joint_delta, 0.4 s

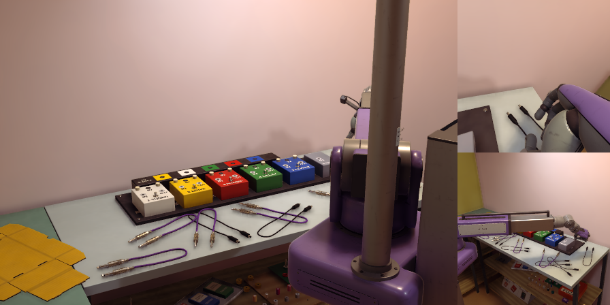R joints 63 87 231 17 -47 8, 499 -706 113, 36 13 -92, 33 -94 0, 10, tips 17 27 104, 18 68 105, 7 36 87, -9 32 79, -18 32 71. Torso joints 649. Base. Camera -486 1102 797, 61 -72 -34, -77 -64 -2

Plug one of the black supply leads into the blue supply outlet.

R472447527394609752499t500500500i499500501m500500500r500500500l501500500 B500500500
